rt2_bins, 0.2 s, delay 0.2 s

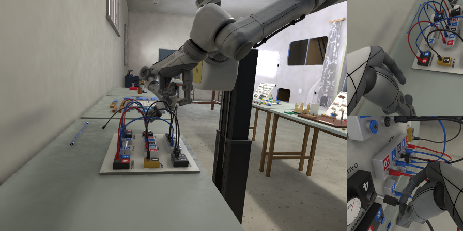R 377 -81 110, 84 3 -55, -3 100 0, 0, tips 18 43 122, 23 57 125, 7 49 67, -11 47 60. L 312 540 304, 0 0 -100, -71 70 0, 12, tips 16 -30 122, 18 -71 124, 7 -47 80, -11 -43 71. Base. Camera 418 1174 400, -16 -97 -20, -99 15 5

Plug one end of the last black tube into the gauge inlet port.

0 129 128 128 131 123 128 254 128 128 128 128 128 128 128 128 128 128 128 128 128 128 128 128 128 128 224 128 128 128 128 128 128 128 128 128 128 128 128 128 128 128
